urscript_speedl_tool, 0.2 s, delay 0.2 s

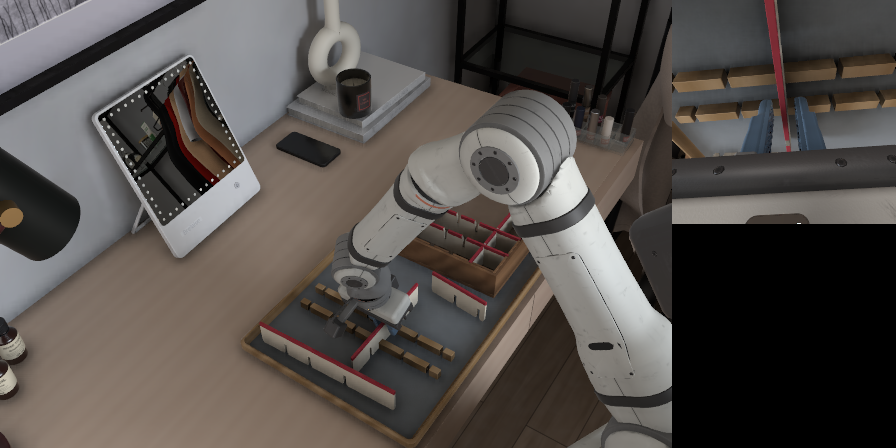R 25 974 823, 19 95 25, -80 0 60, 20. Camera 1779, -4 67 74, 100 6 0

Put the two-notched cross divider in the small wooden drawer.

speedl(in_tool([0.000, 0.000, 0.000, 0.00, 0.00, 0.00]), a=5)
rq_move(251)
